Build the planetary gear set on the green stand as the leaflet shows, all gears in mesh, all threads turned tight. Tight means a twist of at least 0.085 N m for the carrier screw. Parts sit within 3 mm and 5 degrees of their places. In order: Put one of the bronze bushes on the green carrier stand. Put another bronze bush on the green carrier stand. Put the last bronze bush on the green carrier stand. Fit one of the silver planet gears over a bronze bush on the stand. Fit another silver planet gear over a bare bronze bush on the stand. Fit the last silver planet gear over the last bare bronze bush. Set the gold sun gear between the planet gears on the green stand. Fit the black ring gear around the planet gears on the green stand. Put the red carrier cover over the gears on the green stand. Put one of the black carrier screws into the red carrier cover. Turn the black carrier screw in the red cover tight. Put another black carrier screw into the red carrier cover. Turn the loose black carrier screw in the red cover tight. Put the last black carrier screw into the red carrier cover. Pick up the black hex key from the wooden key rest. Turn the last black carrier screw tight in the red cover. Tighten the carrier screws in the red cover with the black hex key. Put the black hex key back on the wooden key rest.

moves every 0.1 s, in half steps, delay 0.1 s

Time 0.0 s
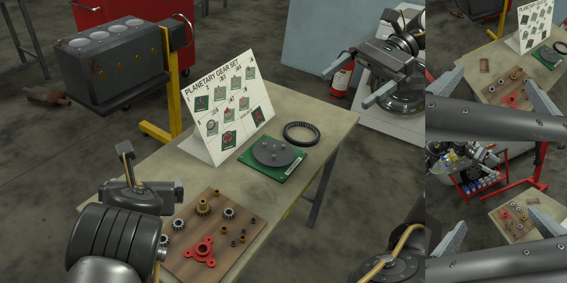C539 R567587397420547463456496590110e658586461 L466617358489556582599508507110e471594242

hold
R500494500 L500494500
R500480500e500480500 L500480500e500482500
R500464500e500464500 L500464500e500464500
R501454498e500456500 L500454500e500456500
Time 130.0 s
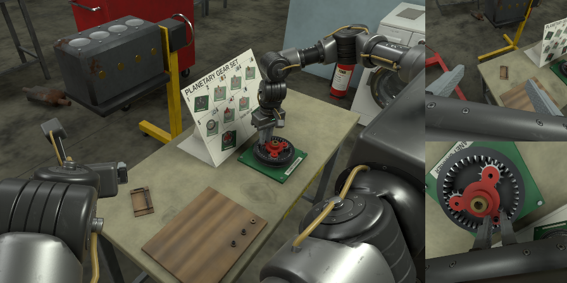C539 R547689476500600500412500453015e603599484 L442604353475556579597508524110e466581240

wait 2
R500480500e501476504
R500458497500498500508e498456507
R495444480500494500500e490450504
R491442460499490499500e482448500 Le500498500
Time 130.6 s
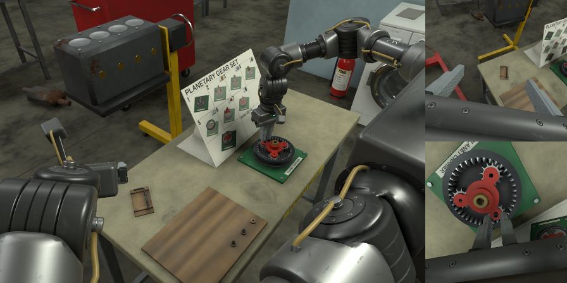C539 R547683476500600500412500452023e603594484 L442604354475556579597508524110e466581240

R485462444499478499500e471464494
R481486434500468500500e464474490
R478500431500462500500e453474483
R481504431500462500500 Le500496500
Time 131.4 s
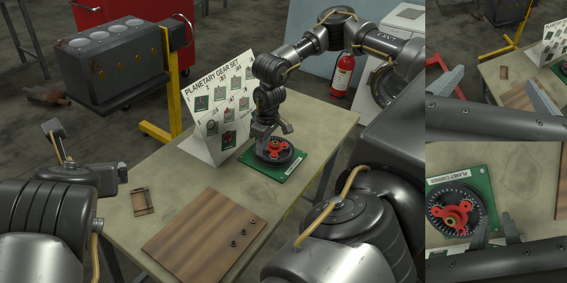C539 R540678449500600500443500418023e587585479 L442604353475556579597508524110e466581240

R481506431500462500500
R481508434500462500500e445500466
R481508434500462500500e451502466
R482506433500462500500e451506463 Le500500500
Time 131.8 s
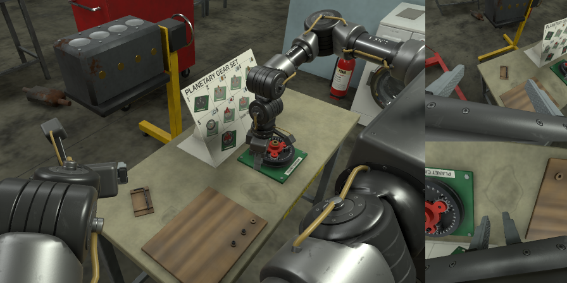C539 R535680434500600500469500405023e577586473 L442604353475556579597508524110e466581240

R482506433500464500500e452508462
R482508433500464500500e451508458
R479506432500462500500e453506456
R481508434500462500500e452502452
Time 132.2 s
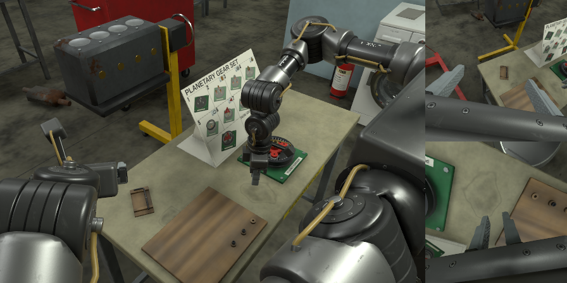C539 R531681419500600500497500400023e566587464 L442604354475556579597508524110e466581240

R481506434500464500500e453502451
R481506434500464500500 Le500500500
R482506433499462501500
R481506431499462501500
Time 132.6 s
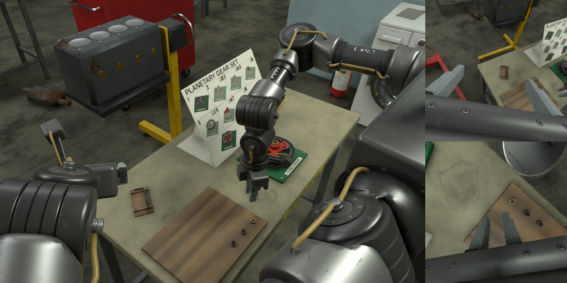C539 R527683405500600500525500403023e556588453 L442604353475556579597508524110e466582240

R481512428500466500500
R480516430500472500500
R486526445500484500500
R492532467
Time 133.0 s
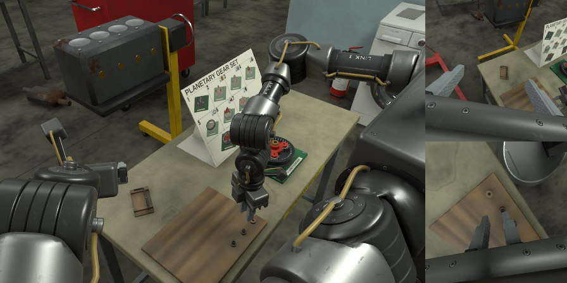C539 R523686390500600500547500412023e547591441 L442604353475556579597508524110e466581240

R496522487
hold
R501500501
hold
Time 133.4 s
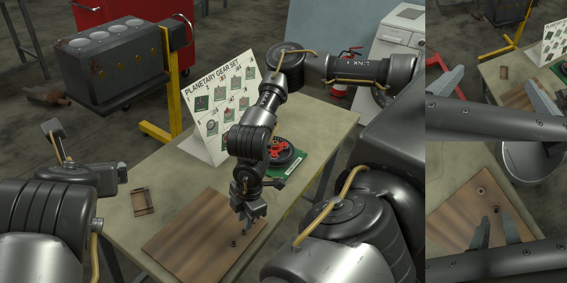C539 R522690387500600500547500412023e545594436 L442604354475556579597508524110e466581240

R500502500
R501514501
R503528503
R501534501
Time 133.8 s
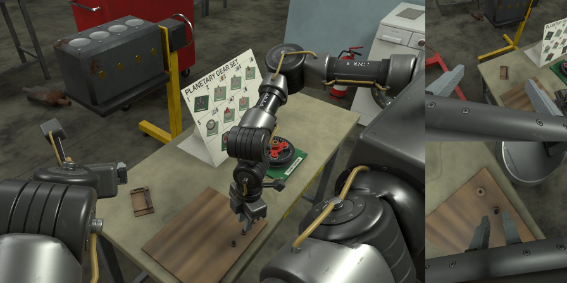C539 R522692387500600500547500412023e546595436 L442604353475556579597508524110e466581240

R501532501
R501524499
R500516500
R500508500
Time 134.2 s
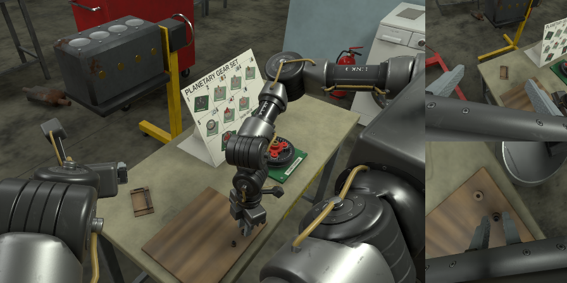C539 R523698387500600500547500412023e546600436 L442604353475556579597508524110e466581240

hold
hold
R501500501500498500477
hold
R500500500
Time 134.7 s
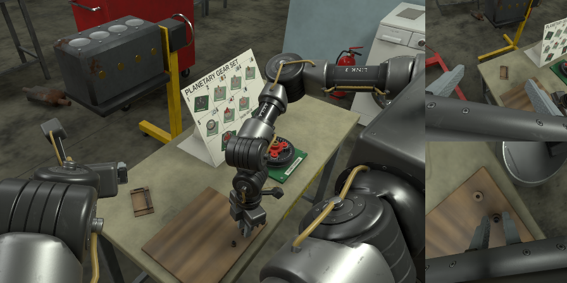C539 R523699388500600500548500412023e546601435 L442604353475556579597508524110e466581240

hold
hold
hold
R501496501
R503480503
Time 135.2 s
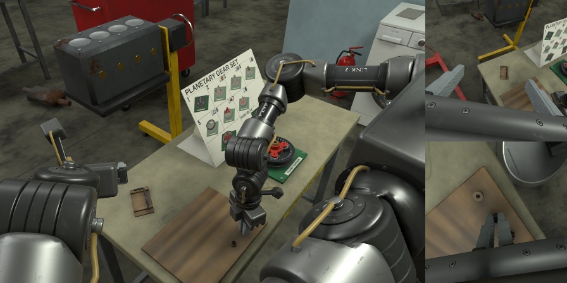C539 R523699387500600500548500412008e546601435 L442604353475556579597508524110e466581240

R504464510
R512460532500492500500e510462532
R523464552500484500500e521458551
R527474559500474500500e527466554
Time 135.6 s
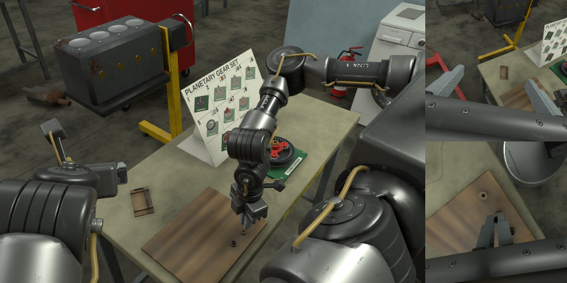C539 R524693390500600500550500413008e547596439 L442604353476556579597508524110e466581240

R527486557499466499500e527472548
R525490555499462499500e527478543
R521490554500462500500 Le497502503
R523492552500462500500
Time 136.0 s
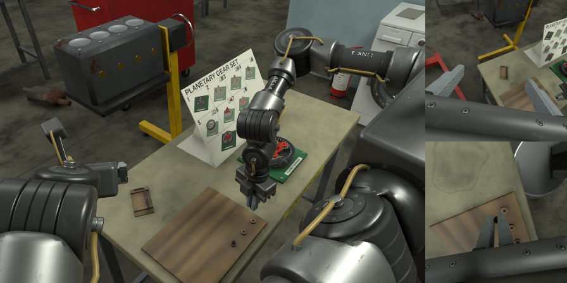C539 R529688403500600500569500427008e553589450 L442604354475556579597508524110e467581240

R523492552500462500500
R523490552500464500500
R524492554500464500500
R524490554500462500500
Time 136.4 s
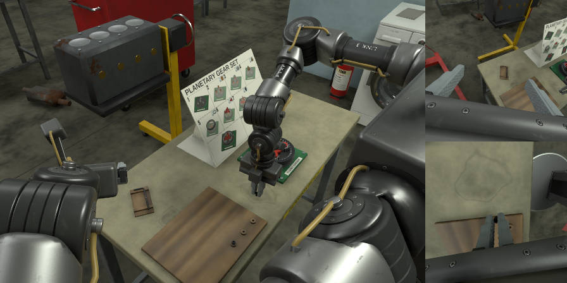C539 R534687414500600500586500449008e560586459 L442604353476556579597508524110e466581240

R523490552500462500500
R524492554501462499500e534476532
R524492554501462499500e535474530
R523490552500462500500e538476530
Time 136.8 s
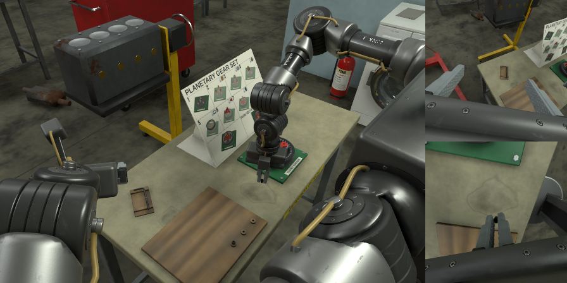C539 R539685426500600500597500476008e568581467 L442604353475556579597508524110e466581240

R521490554500462500500 Le500502500
R523492552500464500500
R524492551500462500500
R521488554500462500500
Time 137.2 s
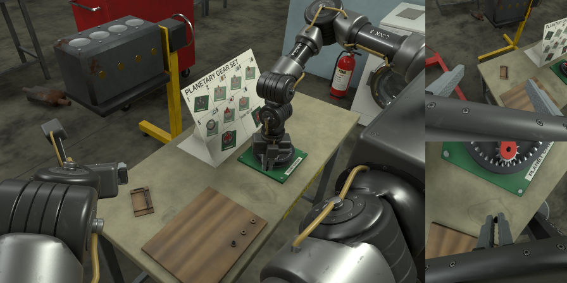C539 R544683437500600500600500503008e577577473 L442604353476556579597508524110e466582240

R523492552500462500500e550494528
R524492554500462500500e552502528
R524494554500464500500
R525496558500466500500
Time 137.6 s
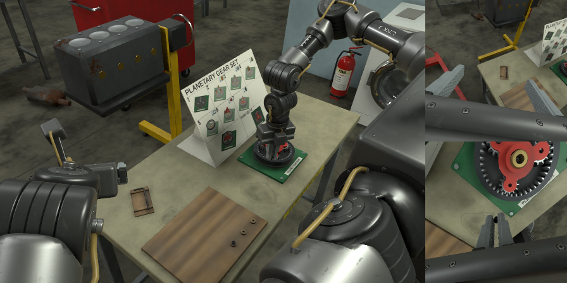C539 R549681448500600500595500532008e587575479 L442604353476556579597508524110e466582240

R525504558501472501500e547504519
R516516539501484501500e539528516
R509526519e518532508
R504520507e506518503
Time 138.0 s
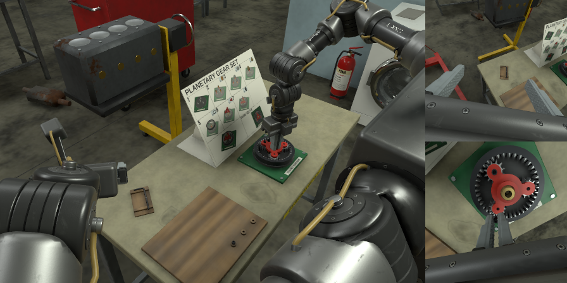C539 R553682459500600500587500550008e597577483 L442604353475556579597508524110e466581240

Re500506500
hold
hold
R500506500
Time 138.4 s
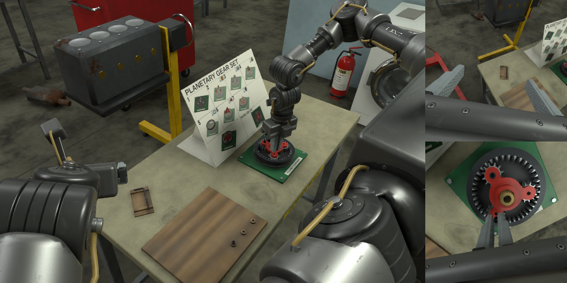C539 R554684460500600500587500550008e598580484 L442604353475556579597508524110e466581240

R499514501
R499516501
R500512500
R500510500
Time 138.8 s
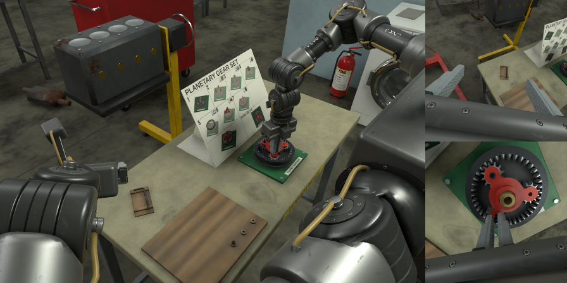C539 R554687460500600500587500550008e597581483 L442604354475556579597508524110e466581240

R500508500
hold
R500502500500506500500
R500502500500544500500
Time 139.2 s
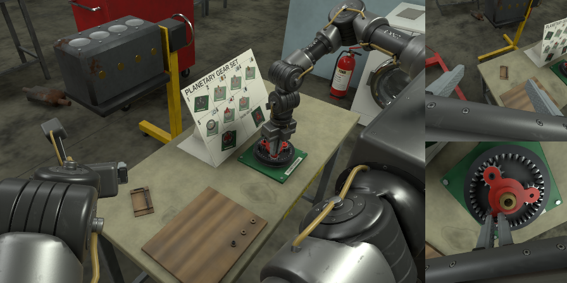C539 R554688460500600500587500550008e597582483 L442604353475556579597508524110e466581240

R500502500500584500500
R500502500500606500500e507518502
R499502499499610501500
R499502499499608501500
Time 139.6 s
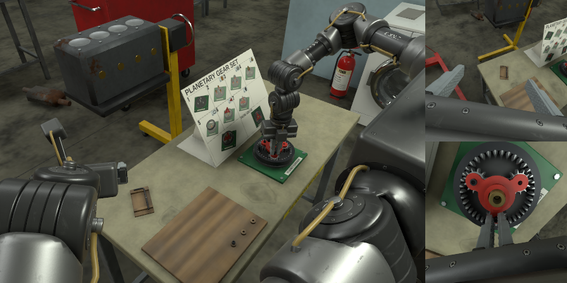C539 R554688460500600500600500501008e598585484 L442604354475556579597508524110e466581240

R499502499500608500500e507514502
R499502499500610500500
R497502500500610500500
R497502500499610501500
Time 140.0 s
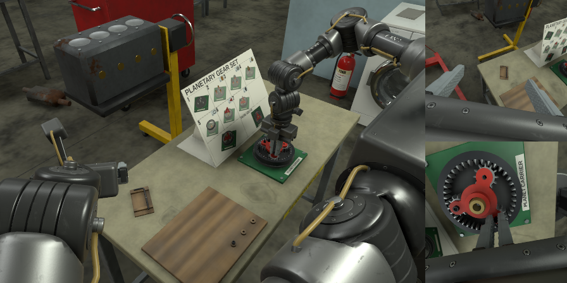C539 R554688460500600501570500429008e600588484 L442604353475556579597508524110e466581240

R497502500499608501500e510512502
R497502500499608501500
R497502500501610501500
R497502500501610501500
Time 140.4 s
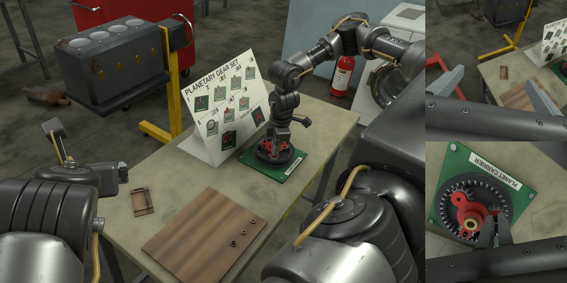C539 R554688460500600500498500400008e602592484 L442604353475556579597508524110e466581240

R499502501500602500500e506512500
R497502503499566501500
hold
hold
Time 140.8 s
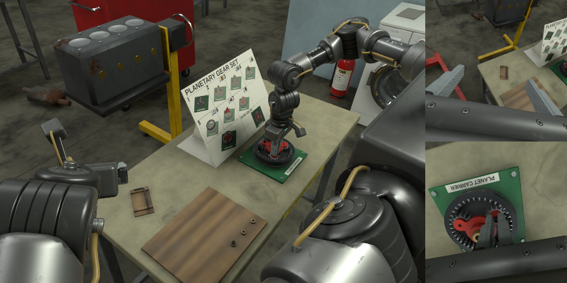C539 R554688460501600500438500421008e603594484 L442604353475556579597508524110e466581240

hold
R497502503501500501510
R497502503501500501506
hold
hold
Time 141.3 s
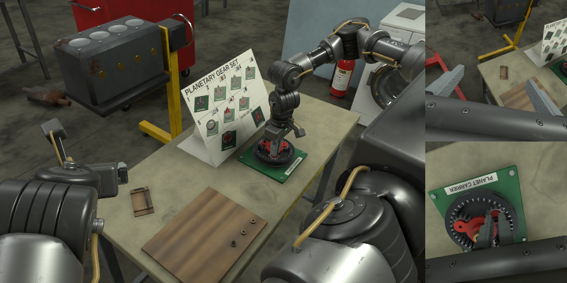C539 R554688460500600500435500424018e603595484 L442604353475556579597508524110e466581240

R501500499500476500500
R501500499500434500500
R500498500500402500500
R500498500500392500500e492482500
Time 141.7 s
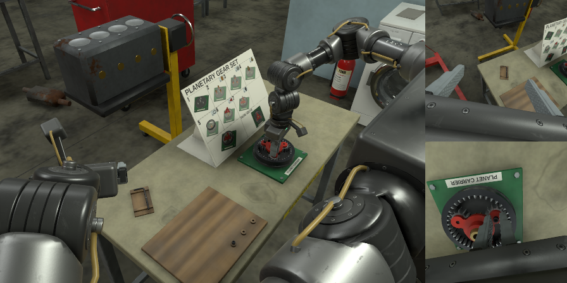C539 R554689460500600500453500411014e603594484 L442604353475556579597508524110e466581240

R501500499500390500500
R500500500500390500500
R500500500500392500500e492480500
R501500501500392500500
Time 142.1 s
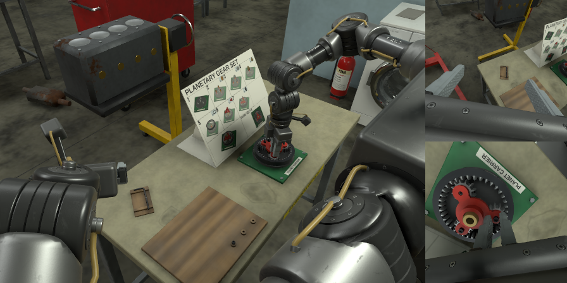C539 R553689460500600500532500405014e601591484 L442604353475556579597508524110e466581240

R500500500500390500500
R500500500500390500500
R500500500500390500500e490480498
R500500500500392500500
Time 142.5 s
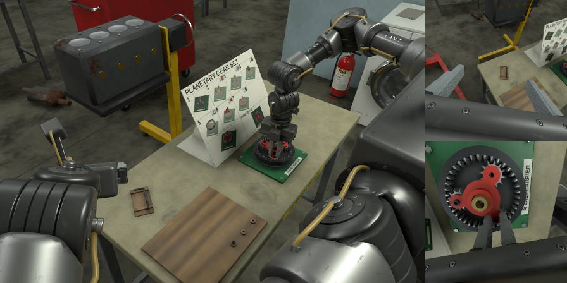C539 R554689460500600500591500459014e600588484 L442604353475556579597508524110e466581240

R501500499500390500500
R500500500500392500500
R501500501500392500500e488478495
R500500500499390501500e499490499
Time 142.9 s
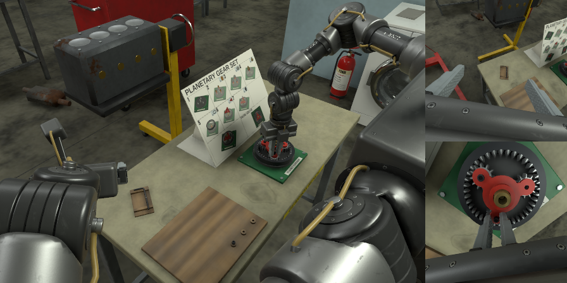C539 R554689460501600500593499538014e597584484 L442604353475556579597508524110e466581240

R500498500500390500500
R503500500500390500500
R500500500500390500500e506506500
R500500500500390500500
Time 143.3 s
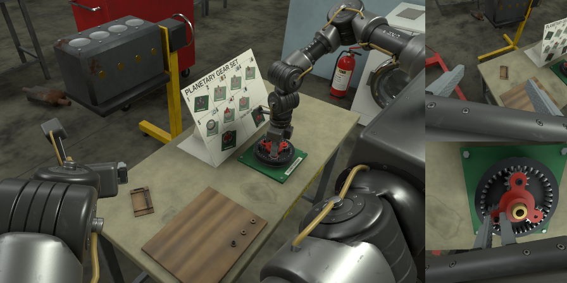C539 R554689460500600500536500593014e596582483 L442604353475556579597508524110e466581240

R500500500500392500500
R500500500499390501500e503500500 Le500498500
R501500499500390500500
R503500500500390500500
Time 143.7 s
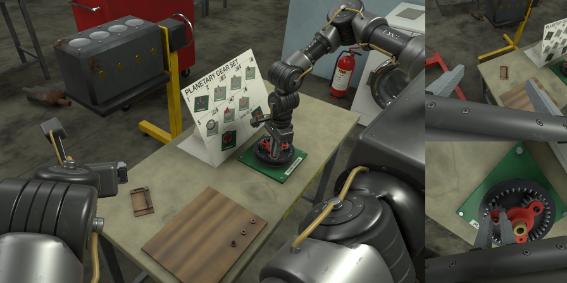C539 R554689460500600500457500590014e597582483 L442604353475556579597508524110e466582240

R500500500500390500500e504504502 Le500498500
R500500500500390500500
R500500500500392500500
R500500500500390500500
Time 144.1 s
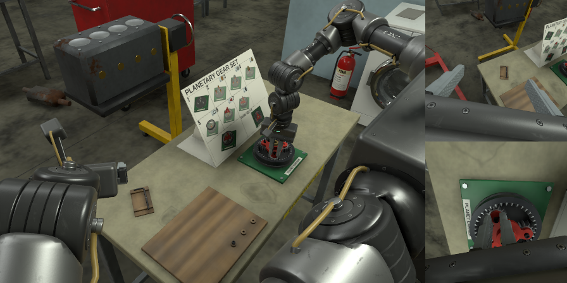C539 R554689460500600500405500530014e597582483 L442604353475556579597508524110e466582240

R500500500500414500500
R501500499500458500500
hold
hold
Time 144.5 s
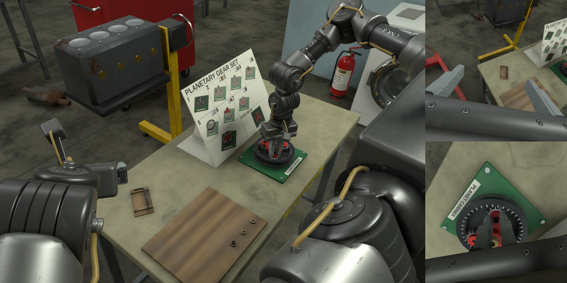C539 R554689460500600500404500472014e595580483 L442604353475556579597508524110e466582240

R500500500500502500486
hold
hold
hold
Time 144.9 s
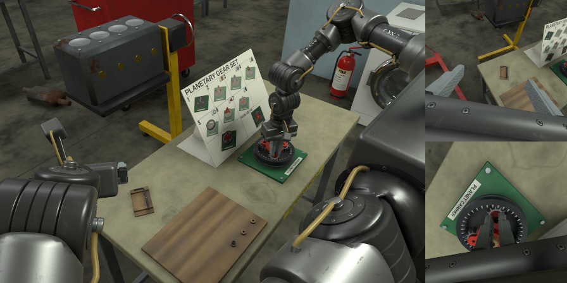C539 R554689460500600500404500472009e595580483 L442604353475556579597508524110e466582240

hold
hold
R500500500500546500500
R500500500500592500500
R501500501500610500500
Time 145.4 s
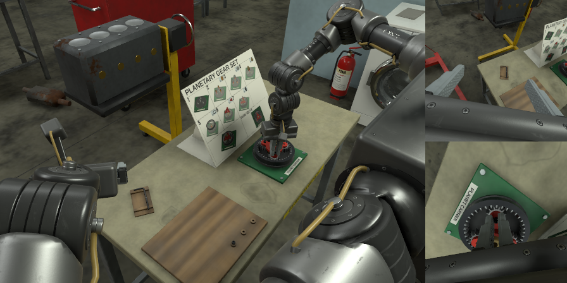C539 R554689460500600500400500494009e596581483 L442604353475556579597508524110e466582240

R501500501500610500500
R501500501500610500500
R501500501500612500500
R501500501500612500500e507510502
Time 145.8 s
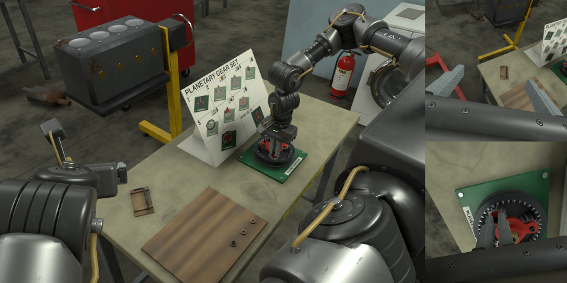C539 R554689460500600500428500569009e598585484 L442604353475556579597508524110e466582240

R503500500500612500500
R503500500500612500500
R503500500500612500500
R503500500500610500500
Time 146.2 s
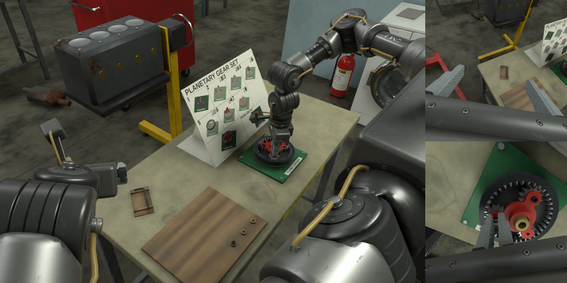C539 R554689460500600500503500600009e600589484 L442604353475556579597508524110e466581240

R501500499500610500500
R501500499500612500500e506512500
R501500499500612500500
R501500499500612500500
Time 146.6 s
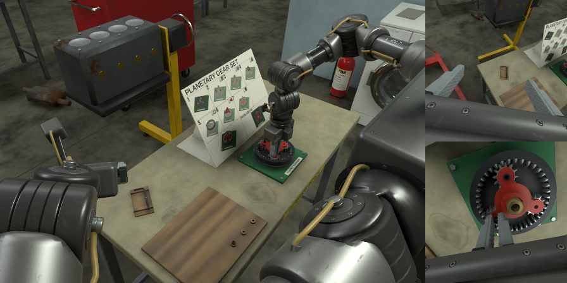C539 R554689460500600500569500573009e602592484 L442604354475556579597508524110e466581240

R501500499500612500500
R501500499500610500500e506512500
R501500499499610501500e497494500
R501500499499612501500
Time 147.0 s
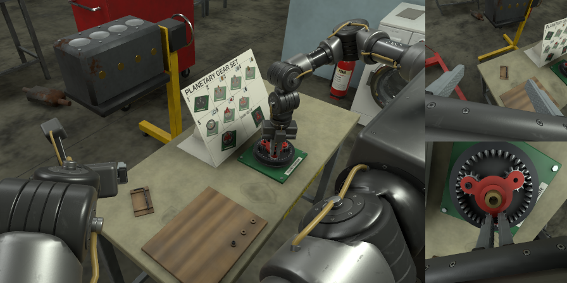C539 R554689460500600500599500488009e603596484 L442604354475556579597508524110e466581240

R500500497500612500500e500502500
R500500497500610500500e497496500
R500500497500610500500e499492501
R500500497500610500500
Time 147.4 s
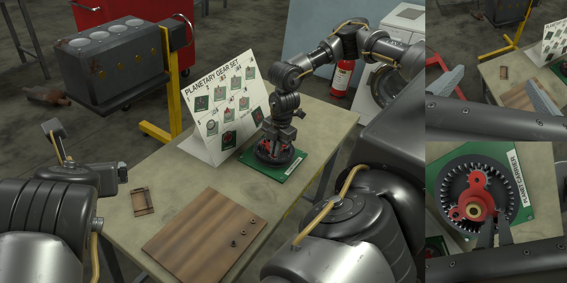C539 R554689460500600500559500419009e603595484 L442604354475556579597508524110e466581240

R499500499499612501500
R499500499499612501500e500498500
R500500500499612501500e494488500
R500500500500612500500
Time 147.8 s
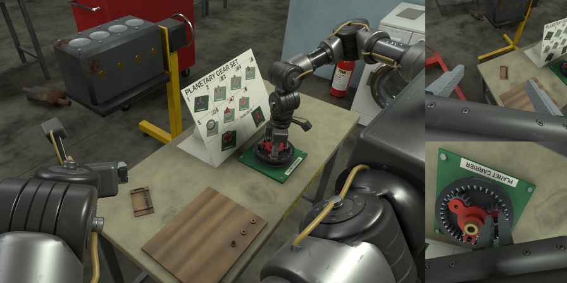C539 R554689460500600500479500402009e603595484 L442604354475556579597508524110e466581240

R500500500500604500510
R500500500500564500506
R500500500499522501500
hold
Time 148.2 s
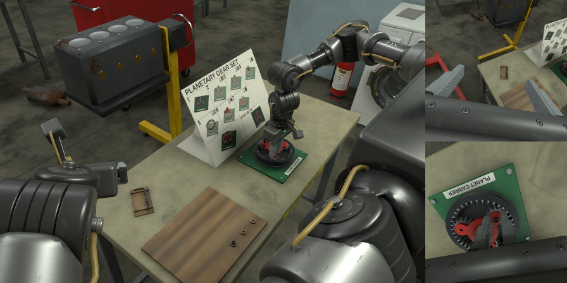C539 R554689460500600500429500430018e603596484 L442604354475556579597508524110e466581240

R500500500500492500500
R500500500500454500500
R500500500500412500500e492486500
R500498500500392500500
